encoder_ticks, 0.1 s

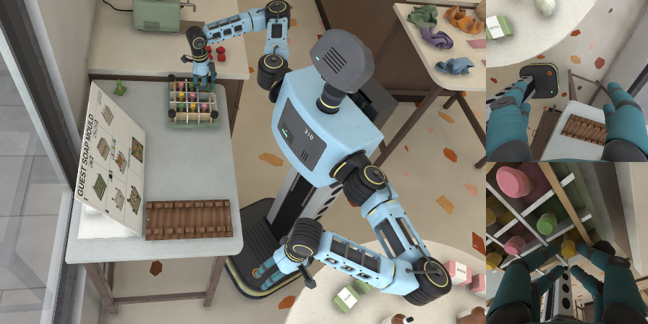R joints 81 133 -98 122 -84 87 -46, 151 -496 937, -17 19 -97, -82 -57 4, 25, tips 18 -19 130, 19 22 131, -19 13 130, -19 -12 130. L joints 97 84 -85 133 -81 99 46, 345 296 1050, 0 0 -100, 100 -5 0, 112, tips 19 66 131, 19 -66 131, -19 -66 131, -19 66 131. Torso joints 721. Base. Camera 746 455 2031, -40 -42 -81, -85 51 16
2973,3560,936,3442,1094,3037,1525,25,18,-19,130,19,22,131,-19,13,130,-19,-12,130,3157,3002,1085,3556,1127,3171,2575,112,19,66,131,19,-66,131,-19,-66,131,-19,66,131,721,0,0,2048

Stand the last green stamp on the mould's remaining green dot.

2973,3561,937,3443,1095,3038,1525,27,18,-20,131,19,22,131,-19,20,131,-19,-20,131,3157,3002,1084,3556,1127,3171,2574,112,19,66,131,19,-66,131,-19,-66,131,-19,66,131,721,0,0,2048
